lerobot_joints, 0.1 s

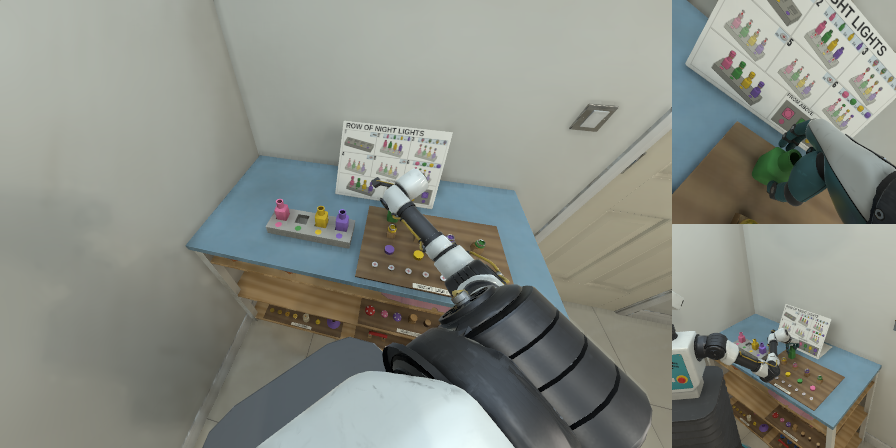R joints 9 42 86 16 -69 46, 460 -557 71, 0 1 -100, 71 -71 -1, 52, tips 15 13 124, 23 80 126, 7 80 125, -10 41 66, -22 40 60. Torso joints 440. Base. Head -32 49. Camera 58 -47 680, 56 -34 -76, -52 -85 0
{"j1.pos": 8.9, "j2.pos": 42.0, "j3.pos": 86.2, "j4.pos": 16.1, "j5.pos": -69.1, "j6.pos": 45.9, "grip.pos": 54, "thumb_x.pos": 15.0, "thumb_y.pos": 13.2, "thumb_z.pos": 124.4, "index_x.pos": 23.4, "index_y.pos": 80.3, "index_z.pos": 125.6, "middle_x.pos": 6.6, "middle_y.pos": 80.4, "middle_z.pos": 125.3, "ring_x.pos": -10.2, "ring_y.pos": 40.6, "ring_z.pos": 65.5, "little_x.pos": -21.7, "little_y.pos": 39.5, "little_z.pos": 59.6, "t1.pos": 439.8, "forward.pos": 0.0, "left.pos": 0.0, "turn_left.pos": 0.0, "pan.pos": -31.5, "tilt.pos": 48.9}

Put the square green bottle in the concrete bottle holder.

{"j1.pos": 8.9, "j2.pos": 41.2, "j3.pos": 85.2, "j4.pos": 15.3, "j5.pos": -68.1, "j6.pos": 45.7, "grip.pos": 26, "thumb_x.pos": 15.0, "thumb_y.pos": 24.4, "thumb_z.pos": 124.4, "index_x.pos": 23.4, "index_y.pos": 68.3, "index_z.pos": 125.6, "middle_x.pos": 6.6, "middle_y.pos": 68.4, "middle_z.pos": 125.3, "ring_x.pos": -10.2, "ring_y.pos": 40.6, "ring_z.pos": 65.7, "little_x.pos": -21.4, "little_y.pos": 39.5, "little_z.pos": 59.6, "t1.pos": 439.8, "forward.pos": 0.0, "left.pos": 0.0, "turn_left.pos": 0.0, "pan.pos": -31.5, "tilt.pos": 48.9}
